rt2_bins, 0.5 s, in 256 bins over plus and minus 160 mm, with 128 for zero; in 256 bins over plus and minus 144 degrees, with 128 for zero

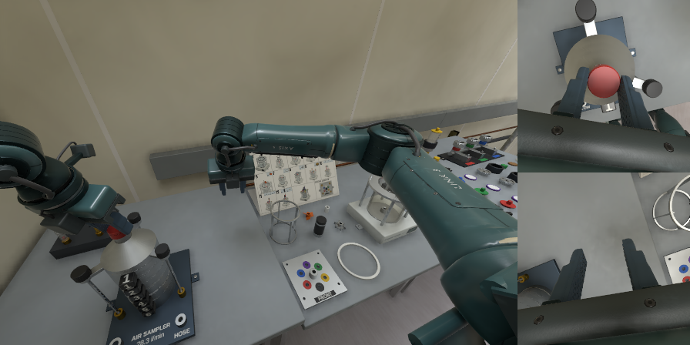R 544 -106 222, 34 -5 -94, -16 -99 -1, 42. L 451 152 269, 27 -14 -95, -42 -91 1, 34. Base. Camera 111 -30 574, 78 -28 -56, -34 -94 0

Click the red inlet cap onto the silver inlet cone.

0 128 128 128 128 128 128 157 128 128 135 128 128 128 203 128 128 128
